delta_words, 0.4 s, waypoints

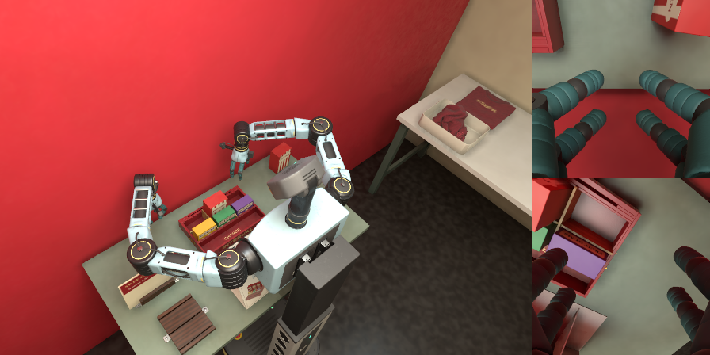R 2 1318 1094, 0 100 1, 29 -1 96, 80, tips 19 -48 131, 19 48 132, -19 48 131, -19 -48 132. L -336 1371 863, 0 100 0, -77 0 -64, 26, tips 19 21 131, 19 -21 131, -19 -20 131, -19 21 131. Base. Camera 1548, 7 78 62, 100 -9 0

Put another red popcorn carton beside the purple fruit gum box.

R right 48 down 11 away 53 cw 28 open 1t500499500m500501500r500500500 L right 0i500500500m500499500r500501500 B500500500
